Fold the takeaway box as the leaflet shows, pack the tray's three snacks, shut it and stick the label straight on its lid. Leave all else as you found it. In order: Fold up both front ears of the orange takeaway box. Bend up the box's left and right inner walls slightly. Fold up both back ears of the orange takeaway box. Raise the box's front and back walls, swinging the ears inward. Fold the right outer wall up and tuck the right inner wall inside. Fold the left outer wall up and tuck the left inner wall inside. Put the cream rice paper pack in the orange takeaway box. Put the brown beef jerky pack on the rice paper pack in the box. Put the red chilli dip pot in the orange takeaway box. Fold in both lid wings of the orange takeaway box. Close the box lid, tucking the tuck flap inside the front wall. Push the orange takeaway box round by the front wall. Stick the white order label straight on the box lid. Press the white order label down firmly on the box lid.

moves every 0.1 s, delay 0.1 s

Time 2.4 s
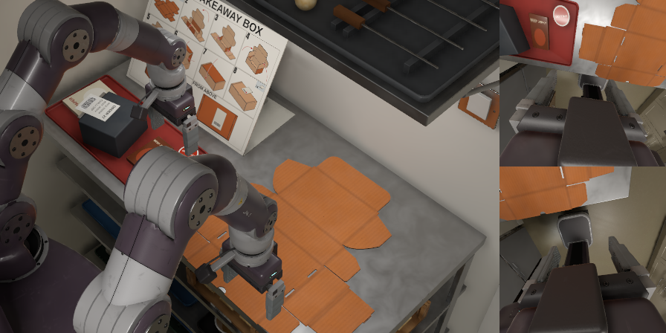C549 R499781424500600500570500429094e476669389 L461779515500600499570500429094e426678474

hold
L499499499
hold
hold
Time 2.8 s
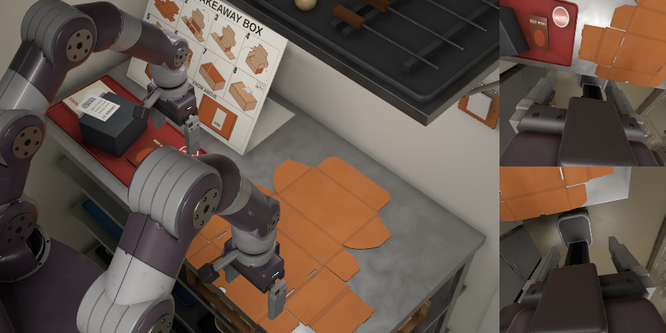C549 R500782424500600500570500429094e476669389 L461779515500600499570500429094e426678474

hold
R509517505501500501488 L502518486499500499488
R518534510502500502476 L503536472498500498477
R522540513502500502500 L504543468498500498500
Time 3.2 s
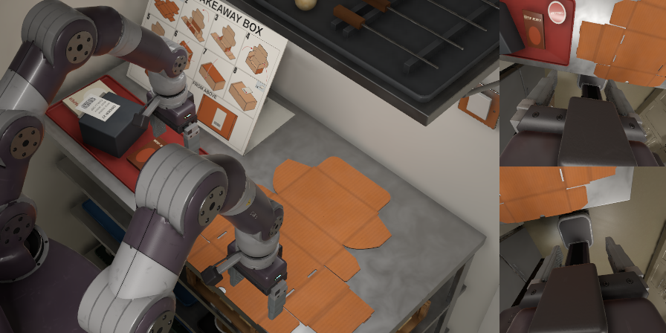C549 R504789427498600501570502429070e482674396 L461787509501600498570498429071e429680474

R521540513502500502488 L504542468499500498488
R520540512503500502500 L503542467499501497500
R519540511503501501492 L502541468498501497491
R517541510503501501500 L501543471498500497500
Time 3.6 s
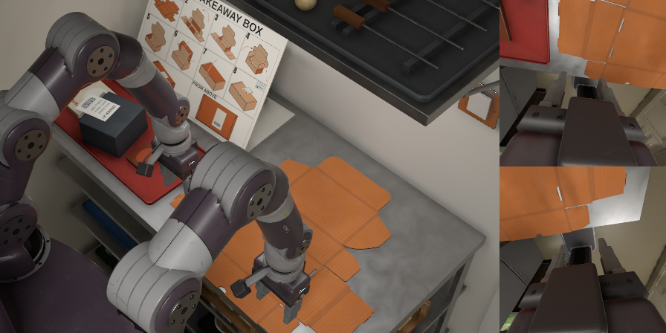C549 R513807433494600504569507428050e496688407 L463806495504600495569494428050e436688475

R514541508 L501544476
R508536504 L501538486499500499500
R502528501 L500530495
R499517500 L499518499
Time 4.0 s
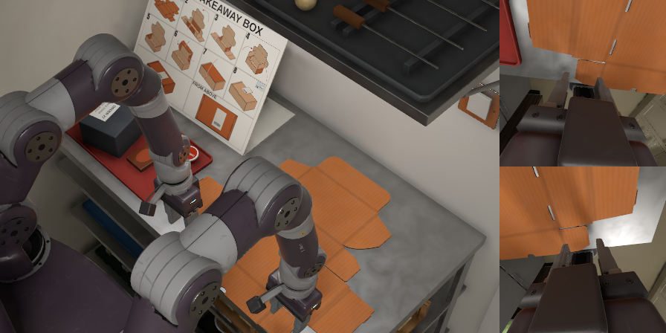C549 R517823435493600505569508428050e503701413 L464823489505600494569492429050e443700477

R499508499 L498509499
R499503499 L499503499
L500501499
hold
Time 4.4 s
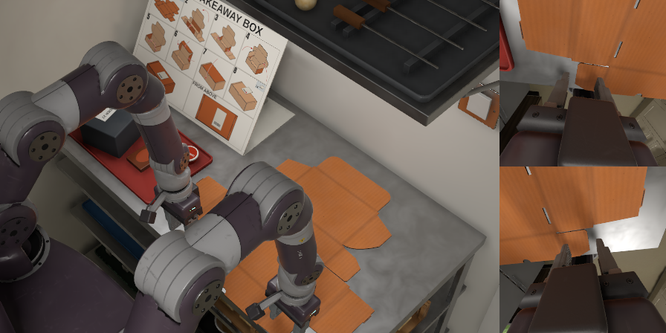C549 R517825435494600506569508428050e503703413 L464826489506600494569491428050e443703478

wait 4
R499499499 L499499499
R499499498 L499498499
hold
L499499499
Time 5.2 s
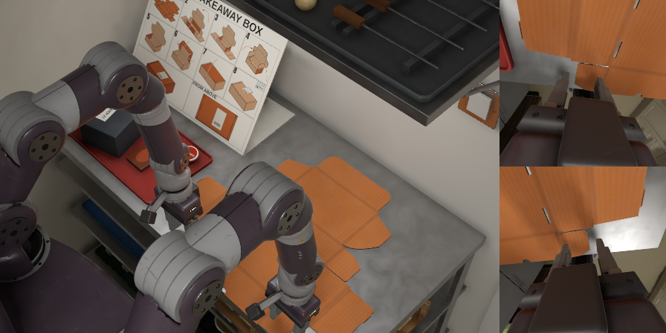C549 R517825435494600506569508428050e503703413 L464826489506600494569491428050e443703478

hold
hold
R499504503 L501504500
R498508505501500500500 L503507499
R498507504 L503507498
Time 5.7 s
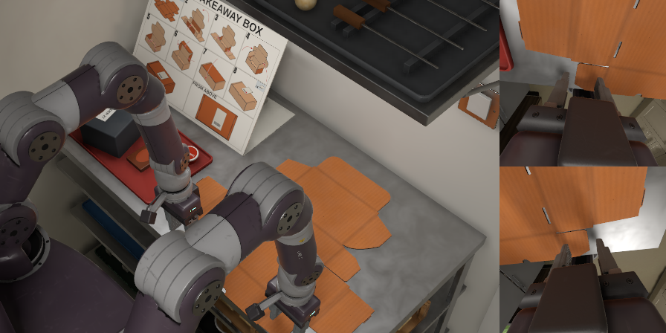C549 R517827436494600506569509428050e503705414 L464827488506600494569491428050e444704478

R498504502 L503504498
R496504502 L502504497
R496503502 L502503496
R495503503 L503503495
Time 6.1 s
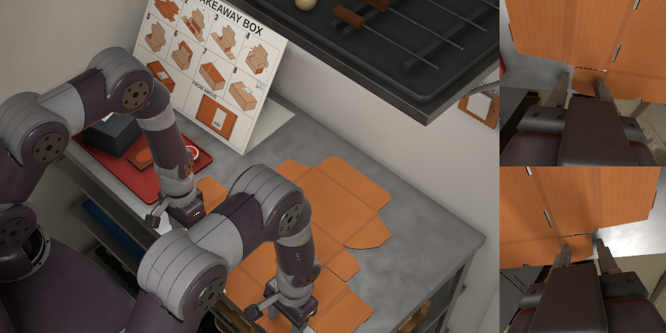C549 R516829437494600507569509428051e503707415 L466829488506600494569492428051e446706478

R495501504 L504502494499500499500
R496496504 L504496495
R497490503 L504490496
R497484503 L504483496
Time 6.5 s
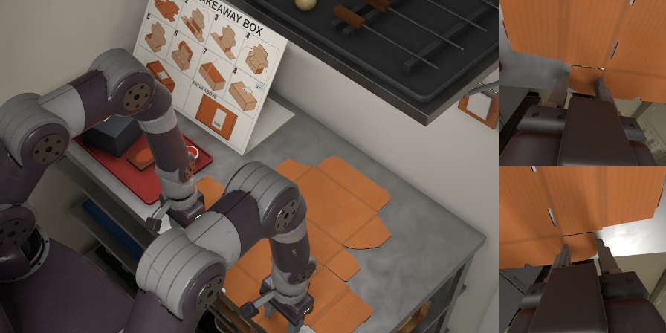C549 R515828438495600506569508428051e502705416 L466828487505600494569492428052e446704477

R494481505 L505481494
R491481508 L508482491
R491484508 L508485491
R499495501 L501494499
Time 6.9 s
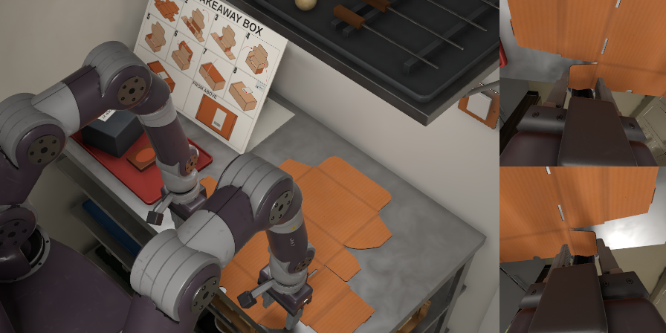C549 R513820440495600506569508428051e498698415 L468821485505600495569492428052e445698473

R507506492 L493506508
R510514489 L490514510
R507518492 L492518507
R501516497 L497515501
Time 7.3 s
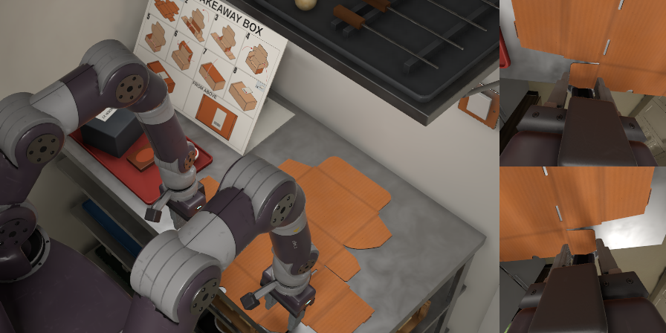C549 R515824437494600506569509428050e502703414 L466824487506600493569491428050e444703477

R496509502 L502508496
R494496505499500499500 L505496494501500500500
R493486506 L506487493502500501500
R492482507498500498500 L508483492503500502500
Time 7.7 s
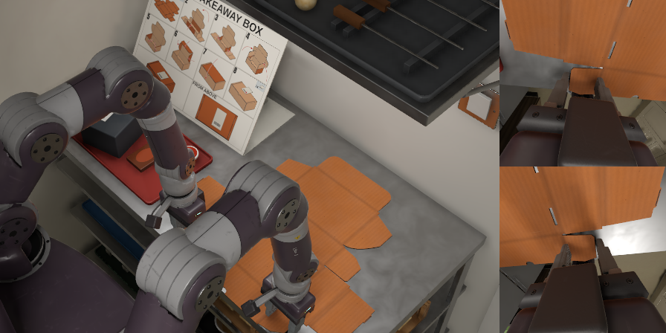C549 R514826439495600506569508428051e501703416 L467826486506600494569492428051e446702475

R490484510497500497500 L510484489503500503500
R487488513497499497500 L513488487502500503500
R486492514498499498500 L515492485502500502500
R485495514499500499500 L515495484
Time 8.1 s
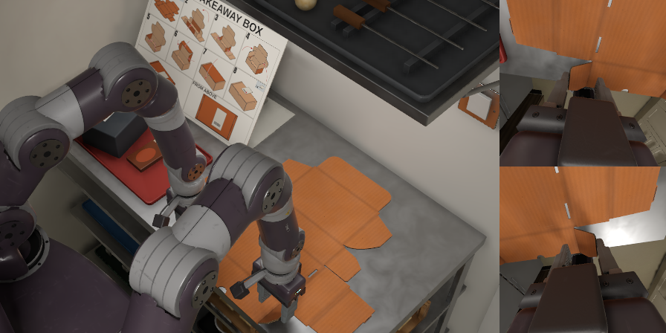C549 R510819443499600501570501428050e494698420 L471820482501600499569499428050e450697469

R485498514 L514497484
R486500513503500503500 L511499486497500497500
R488500512506500506500 L510501488494500495500
R489502511508500507500 L510503489493500493500
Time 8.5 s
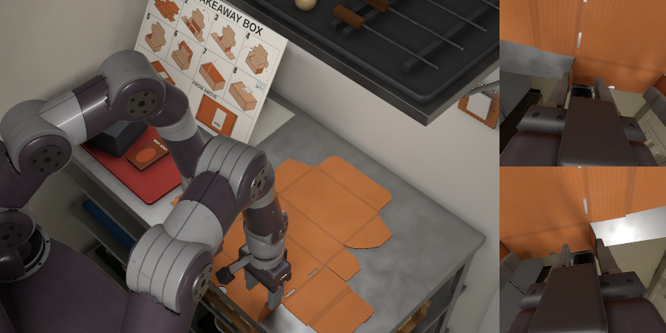C549 R504819449497600503569504428050e492699422 L477819476503600497569496428050e452697466

R489504511508500508500 L510504489492500492500
R489506510508500508500 L510506489492500492500
R490509509509500508500 L509509490492500492500
R492511505508500508500 L506510493492500492500
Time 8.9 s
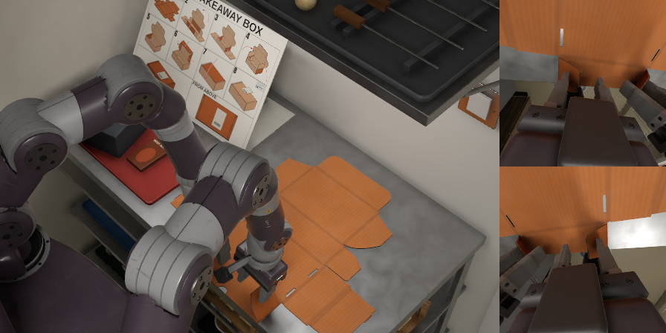C549 R499821454486598515568520429050e493703420 L482822471514598486568480429050e450702467

R495511503507500507500 L503510496493500493500
R498508501506500505500 L501508498495500494500
R499505500504500503500 L500506499496500496500
R499505500502500502500 L500505499498500498500
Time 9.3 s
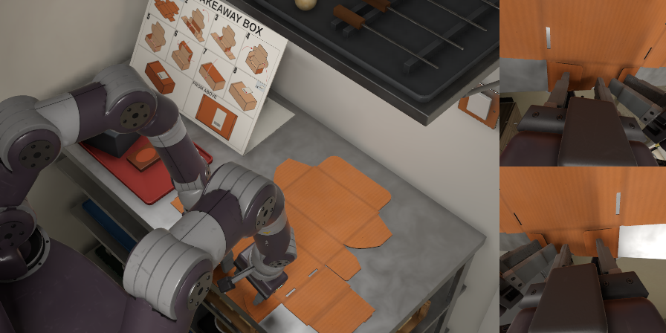C549 R498825456478594524566533432050e495709417 L483825469523595477566467432050e446708469

R500504499 L499504499
R503495497498500499500 L496495502501500502500
R507485492496500496500 L492485507503500504500
R514479484495500495500 L485479515505500505500
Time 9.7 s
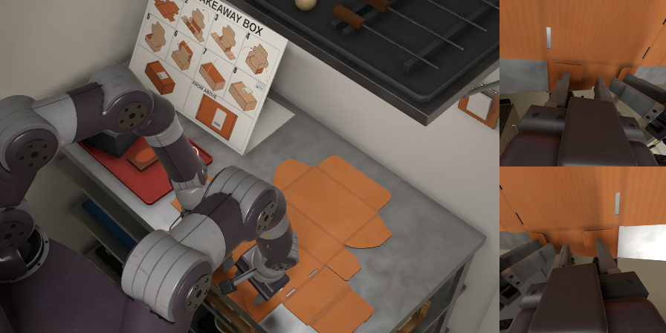C549 R499824455478595523566531432050e495705416 L482824470522595477566469432050e446704469

R522481479494500494500 L479481522506500506500
R532488488494500495500 L489488532506500505500
R541495502495500496500 L503495541505500504500
R546501505496500496500 L507500546504500504500
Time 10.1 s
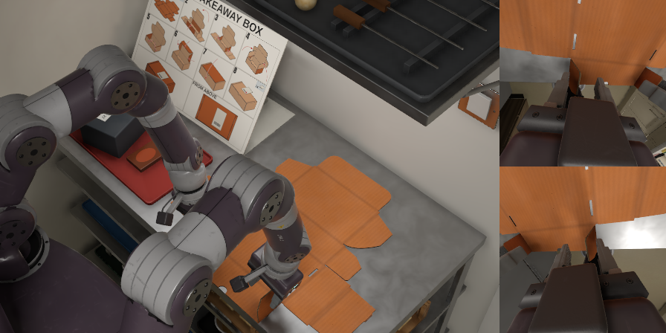C549 R510817449485598516568521430050e500701415 L477817482515598485568479430050e445699474

R547503501497500496500 L502503547503500504500
R545503490497500497500 L491503545503500503500
R543503479497500496500 L481503544504500503500
R542504475497500496500 L476504543505500503500
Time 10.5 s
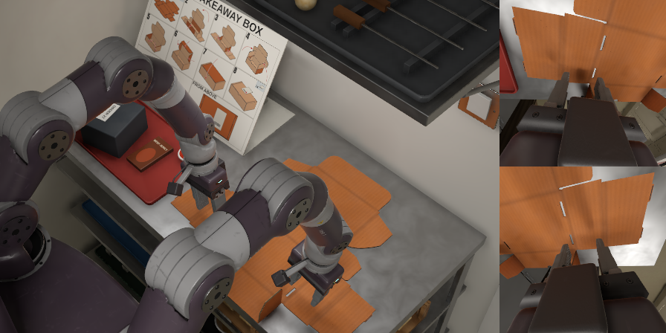C549 R531819448489599511569515429050e510705413 L477819502510599489568485429050e443704484

R541506476497500496500 L476506541504500503500
R532510481497500497500 L482510533503500502500
R520514486 L487514521
R510512492 L492512511502500501500
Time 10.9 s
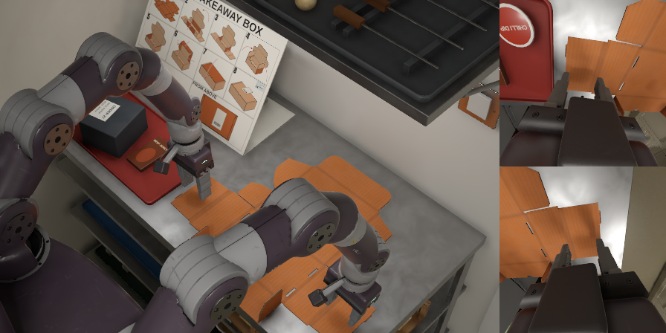C549 R546823439493599507569510429050e517711409 L468823518507599492569490428050e438710492

R504507495 L495506504
L497502500
hold
L499500500
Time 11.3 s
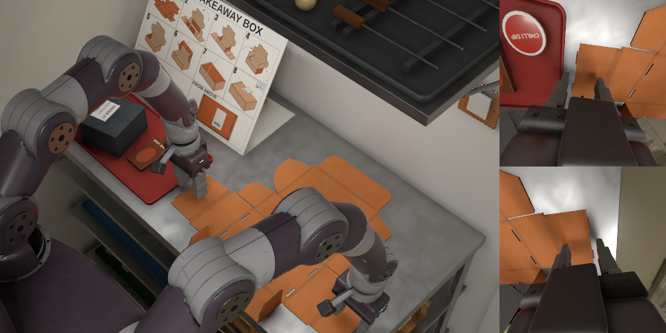C549 R548825437493600507569509428050e518712409 L467826520506600494569491428050e438711493

hold
hold
R499500499
R500500499 L500500499
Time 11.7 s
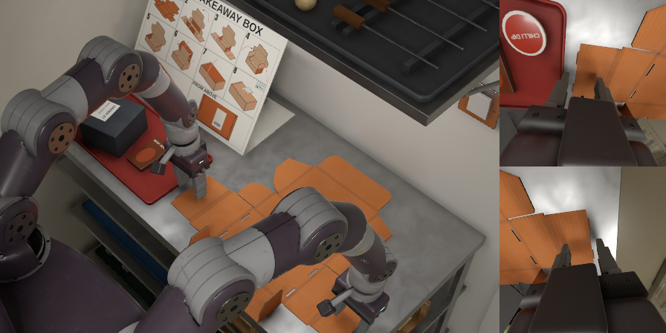C549 R548825437494600507569509428050e518712409 L467826520506600494569491428050e438711493

R501503501500500499500 L502503500
R501506504 L504506501500499500500
R500506504 L504506501
R499505502 L502505498
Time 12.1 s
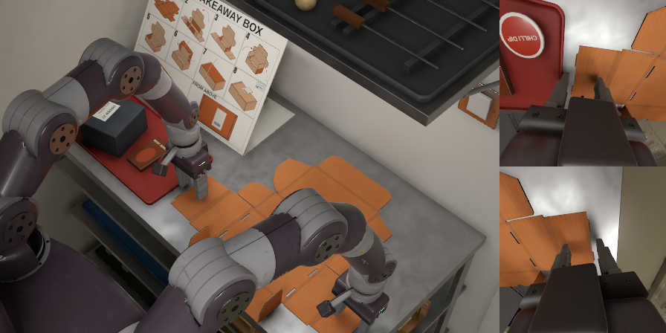C549 R549827438494600506569509428050e519715410 L468828521506600494570491429050e440714493

R497504501 L502503497
R496503502 L502503496
R495503503 L503504494
R494502505 L505502493
